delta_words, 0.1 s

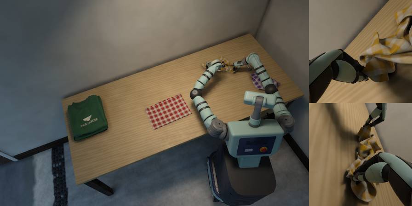R 561 1557 1214, -1 100 6, -94 -3 35, 0, tips 16 37 105, 19 48 106, 5 38 105. L 332 1539 1215, 0 100 2, 38 2 -93, 0, tips 12 -34 105, 19 -41 105, 4 -39 106. Base. Camera 2394, -8 86 50, 100 9 0

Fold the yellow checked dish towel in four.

R left 1 up 7 away 1 tipnear 1 cw 1 tipleft 1t498517494i498488496m499495497 L down 1t505466482i495522488m500511493 B500500500
